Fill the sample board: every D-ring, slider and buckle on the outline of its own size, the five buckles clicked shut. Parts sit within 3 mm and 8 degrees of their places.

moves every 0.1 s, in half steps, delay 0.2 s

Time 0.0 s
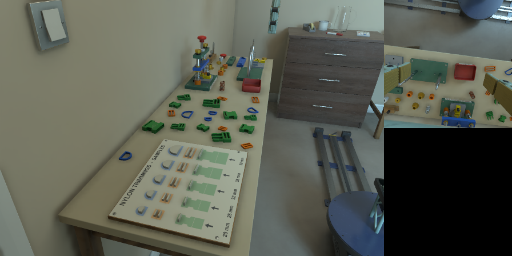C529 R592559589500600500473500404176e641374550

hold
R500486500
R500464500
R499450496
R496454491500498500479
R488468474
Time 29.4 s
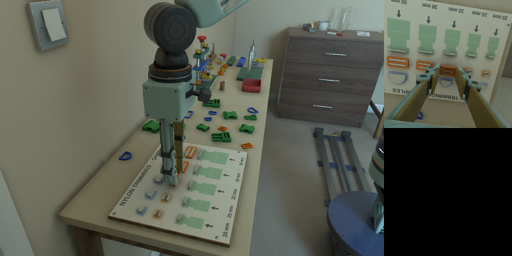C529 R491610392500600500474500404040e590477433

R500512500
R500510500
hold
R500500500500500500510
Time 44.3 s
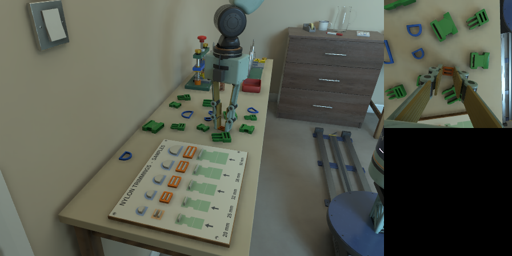C529 R528617468500600500584500446028e606444476

R495462485500506500500
R484474465500514500500
R473482442500522500500
R464492420502530500500
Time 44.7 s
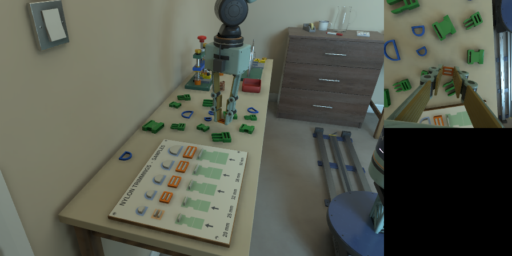C529 R528608466500600500583500445028e611440475

R459498404500534500500
R455502397498538500500
R453502398498540502500
R453502398497538503500
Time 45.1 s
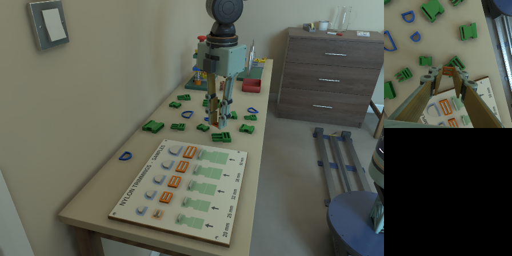C529 R521605451501600501570500429028e608444466

R455500397497538503500
R456500399497538503500
R453502398497540503500
R453502398497540503500
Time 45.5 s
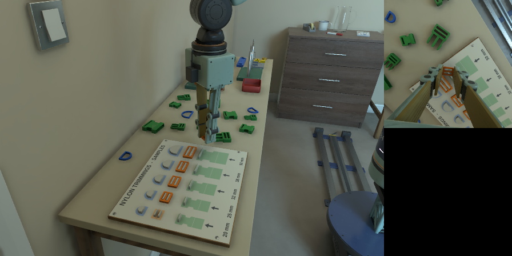C529 R511606429501600501547500411028e603452454

R455502397497538503500
R455500397497538503500
R453502396497540503500
R453504398498538502500
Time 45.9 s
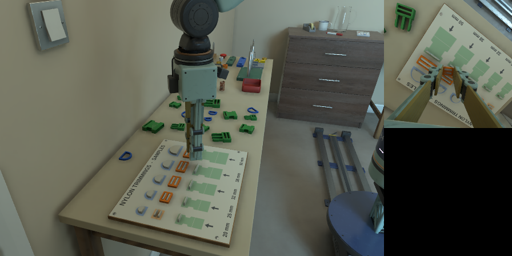C529 R502605407501600501519501402028e597462442

R455502397498538502500
R454506399497534503500
R457510405497530505500
R462516420497520505500
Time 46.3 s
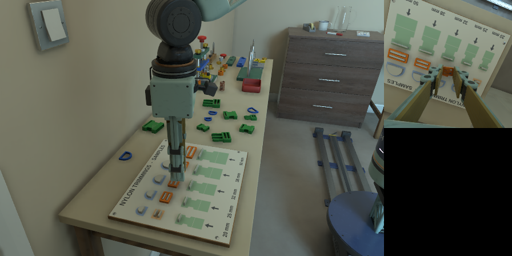C529 R492605385502600501490501401028e591477429

R470518435497512503500
R479516458
R486512474
R494504489
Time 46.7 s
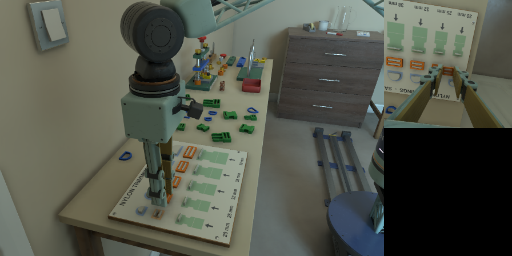C529 R485608368501600501474501404028e586495419

R497504497498500502500
hold
hold
R498508500
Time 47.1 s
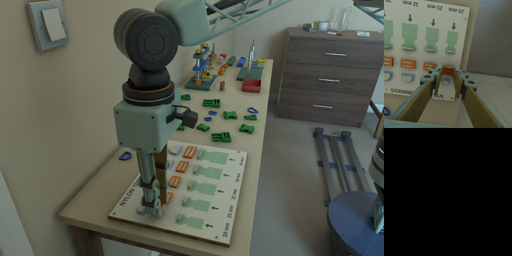C529 R483610364500600500473500404028e585499418

R498516500
R500522500
R500518502
R500514500
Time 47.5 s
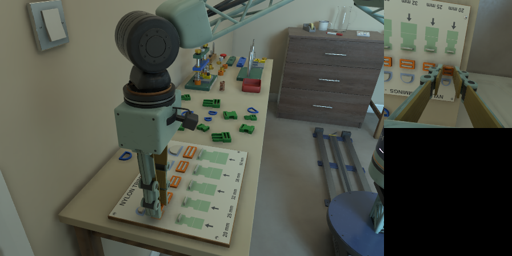C529 R483611364500600500473500404028e585499417

R500510500
hold
R500502500500500500510
R500502500500500500507
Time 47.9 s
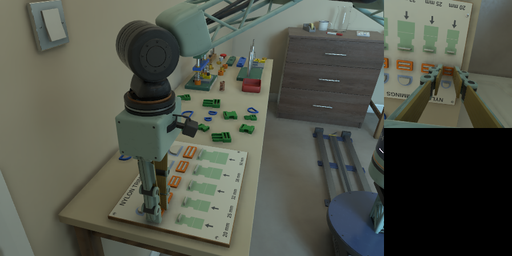C529 R483614364500600500473500404028e585500417

hold
hold
hold
hold
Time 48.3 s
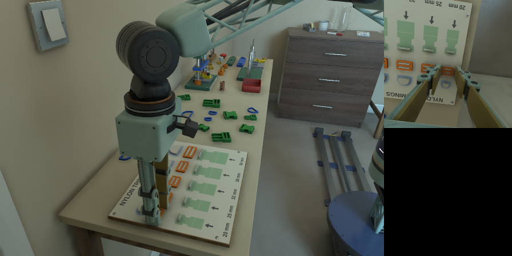C529 R483614364500600500473500404038e585500417

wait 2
R500484500
R500468502
R501460506
R501468516500500500503
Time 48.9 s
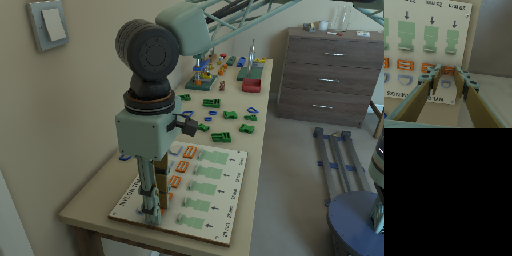C529 R483613365500600500473500404035e585500417

R504478538
R507482562500500500505
R510492586
R511496600500500498504
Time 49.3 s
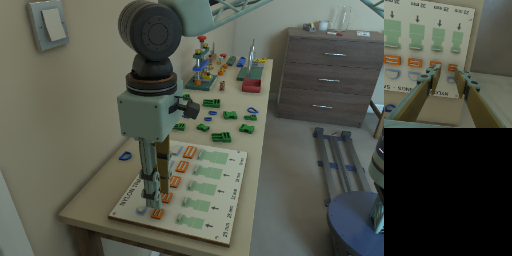C529 R484606370499600500473500404041e587494420

R513498606
R513500608
R513498610
R513498608502502500506
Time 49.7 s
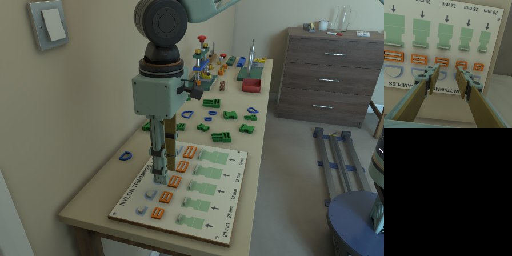C529 R486606391499600499473499404045e588480432

R513500608
R513500608
R513500608503500497503
R515498607503500497506
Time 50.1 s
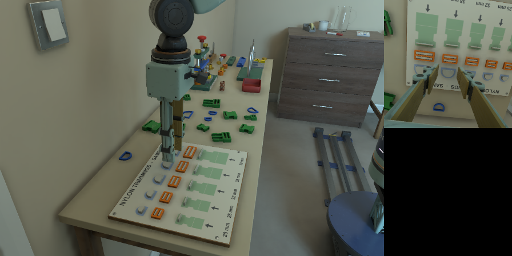C529 R489606414499600498473498404051e591470445

R513500608
R513498608502500500503
R513500608
R513498608504500499503
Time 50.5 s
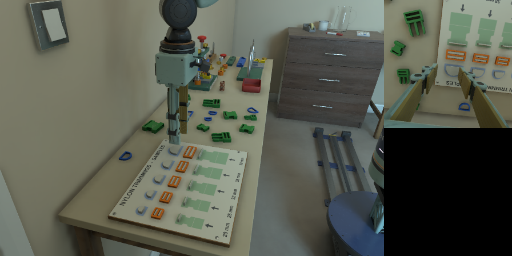C529 R492606437499600499473499404059e592463458

R513498608
R515500607502500498503
R513500608
R513500608502500500503
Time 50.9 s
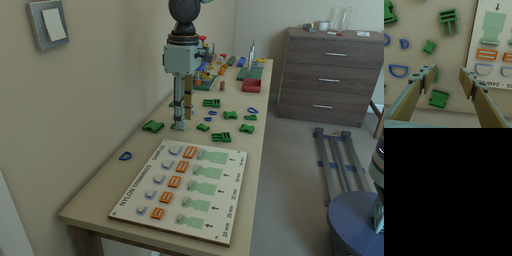C529 R494606459499600499473499404065e594458470

R513504606504500499500
R513510599
R510516586
R508518568
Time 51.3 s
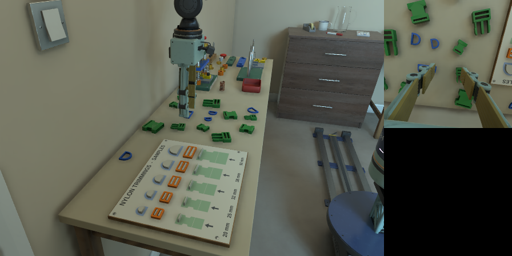C529 R497606482499600499473499404069e595455483

R505516544
R504512526
R503506512
hold
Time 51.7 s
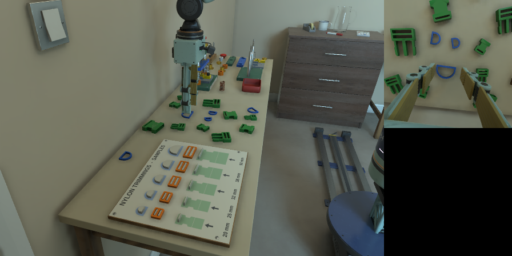C529 R499610495500600499473499404069e595456491

hold
hold
R498512498
R495526497
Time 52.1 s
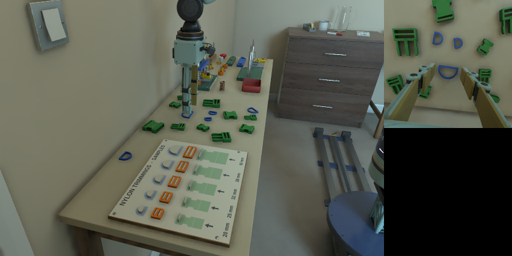C529 R499610496500600500473500404069e594456492

R496532499
R500524500
R500514500
R500510500
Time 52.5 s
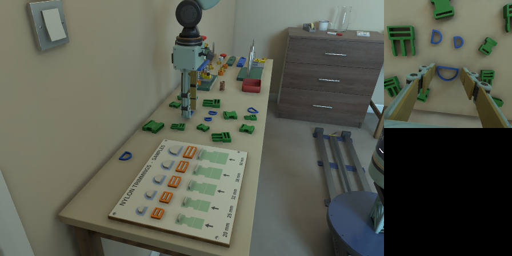C529 R498615495500600500473500404069e592459492

hold
R500502500
R500500500500500500485
hold
hold
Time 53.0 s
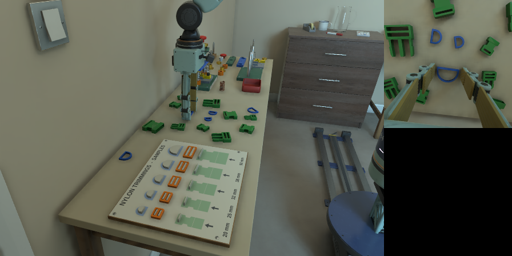C529 R498617495500600500473500404069e592460492

hold
hold
hold
R500480500500500500493
R500458498500500500504
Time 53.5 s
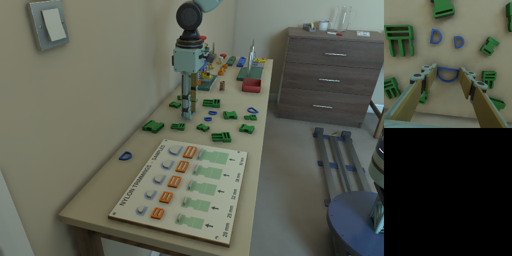C529 R498617495500600500473500404058e592460492

R500450492
R496460482
R495474460
R492482436
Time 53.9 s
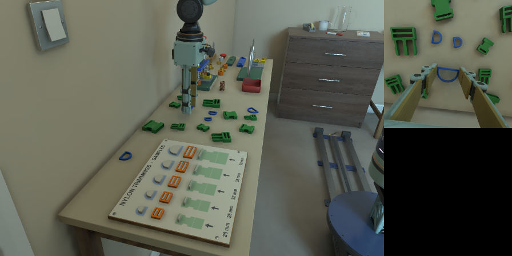C529 R498610495499600500473500404058e594456491

R491492410
R488498396
R488502386
R488502386
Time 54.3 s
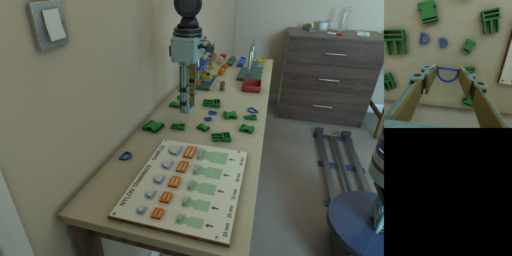C529 R497606482500600500473500404058e595455484

R488498386
R486500386496498501500
R486504388
R487510394
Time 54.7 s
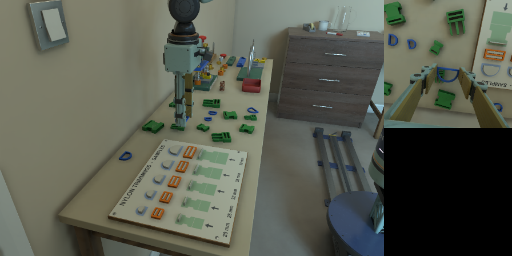C529 R494606458500600501473501404058e593459470

R491514410
R493514428
R496514452
R496510472
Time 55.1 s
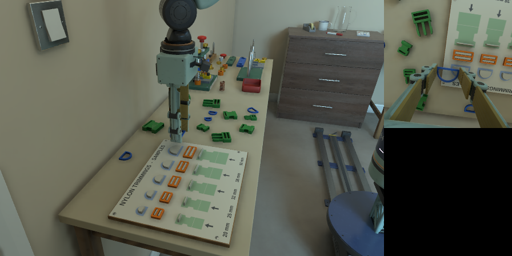C529 R492607436500600501473501404058e591464458

R497506488
hold
R500500500
hold
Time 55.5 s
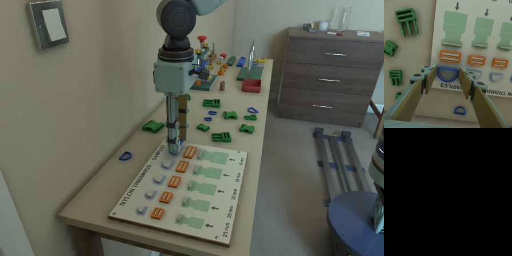C529 R491609429500600500474500404058e591466454

R500500500
R498508500
R498516500
R498520500
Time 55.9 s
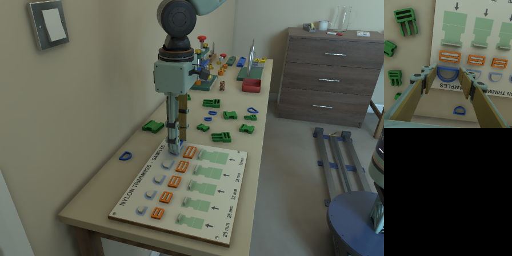C529 R491609429500600500474500404058e591466454

R500516500
R500512500
R500510500
R500506500
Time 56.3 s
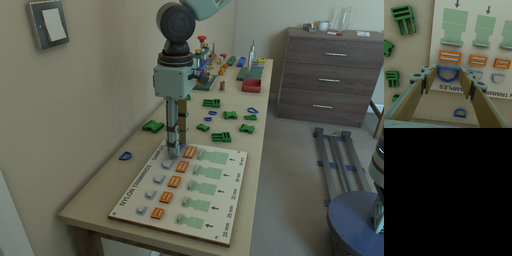C529 R491613429500600500474500404058e589468454

R500502500500500500510
R500500500500500500507
hold
hold
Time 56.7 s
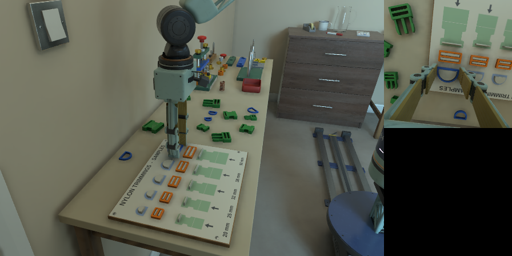C529 R491614429500600500474500404060e589469454

hold
hold
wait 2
R500484500
R502468502
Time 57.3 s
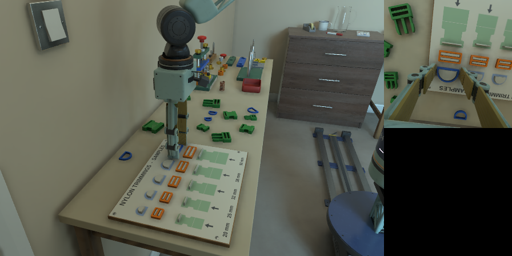C529 R491614429500600500474500404066e589469454

R505460505500498500500
R511468512500496500492
R524478527500492500500
R540486543500488500500
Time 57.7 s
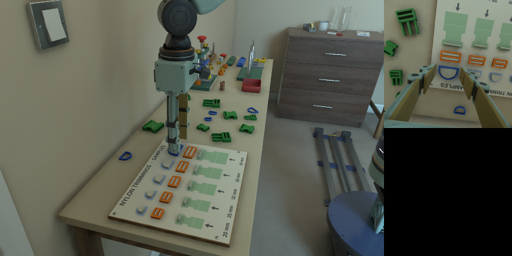C529 R492608430500600500474500403066e591466454

R556494560500484498500
R566496570500482498500
R572498577502480498500
R572500579502480498500
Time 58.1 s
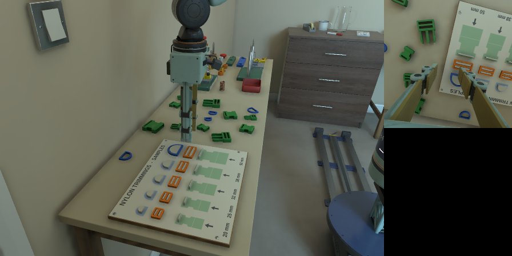C529 R501606440499600499484499401058e596457460

R572500579502480498500
R572498579502480498500
R572498577502478498500
R572500577503478495500
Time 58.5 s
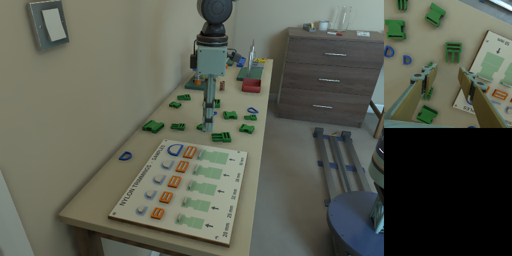C529 R516606456498600499499499400058e605446469

R572500579503480495500
R570500579503480497500
R570500579502480498500
R572500577502480498500
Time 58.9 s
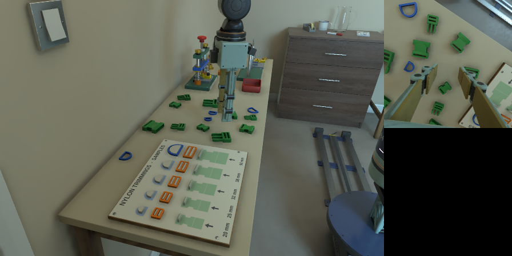C529 R531606473499600499514499401058e613437478

R572500577503480495500
R572500577503480495500
R569504575503482497500
R565508572503484497500
